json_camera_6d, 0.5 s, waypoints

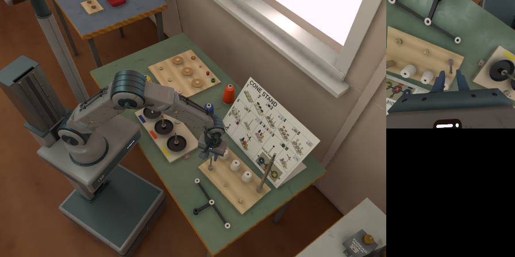R 79 121 1268, 1 57 82, -91 -33 24, 27. Base. Camera 1236, 0 -58 -82
{"arm": {"position": [0.079, 0.121, 1.268], "rotation": [-0.404, 0.753, -0.519, -0.915, -0.328, 0.235], "gripper": 0.027}, "base": [0.000, 0.000, 0.000]}

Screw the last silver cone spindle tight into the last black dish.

{"arm": {"position": [0.080, 0.160, 1.326], "rotation": [-0.404, 0.753, -0.520, -0.915, -0.329, 0.233], "gripper": 0.027}, "base": [0.000, 0.000, -0.001]}
